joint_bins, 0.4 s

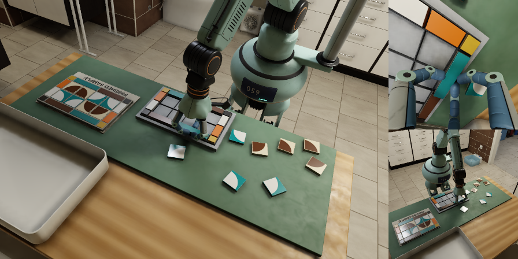R joints 13 29 104 7 34 -19, 481 -112 882, 9 1 -100, 100 0 9, 19, tips 0 -24 132, 11 10 130, -10 10 131. Torso joints 260. Base. Camera 1034 91 1516, -65 -23 -72, -42 90 9

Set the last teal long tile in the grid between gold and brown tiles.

128 128 128 128 128 128 39 128 120 131 132 133 130 124 134 131 128 128 128 128
